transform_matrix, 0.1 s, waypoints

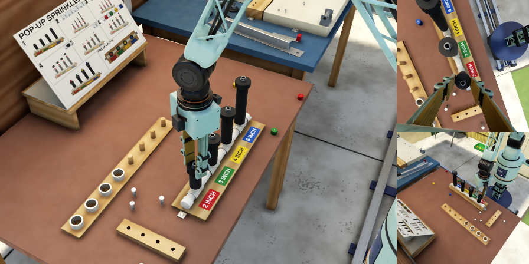R 668 68 146, 0 0 -100, -88 48 0, 49. Camera 252 834 1109, 34 -64 -69, -88 -47 0
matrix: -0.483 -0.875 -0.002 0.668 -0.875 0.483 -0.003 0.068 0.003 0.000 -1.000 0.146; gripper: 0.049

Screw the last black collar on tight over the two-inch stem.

matrix: -0.482 -0.876 -0.003 0.668 -0.876 0.482 -0.003 0.068 0.004 0.001 -1.000 0.146; gripper: 0.044
